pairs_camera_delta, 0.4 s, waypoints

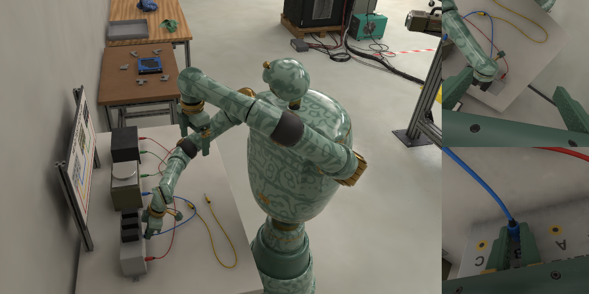R -279 334 1411, -35 78 52, 18 60 -78, 14. L -82 -15 1145, 0 79 61, 59 49 -64, 110. Base. Camera 1180, 0 -79 -61

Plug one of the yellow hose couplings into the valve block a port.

R: position x=+1 y=+0 z=+0 rotation rx=+0.4 ry=+0.2 rz=-0.2 grip=+18 | L: position x=+0 y=+0 z=+0 | base forward=+0 left=+0 turn_left=+0.0
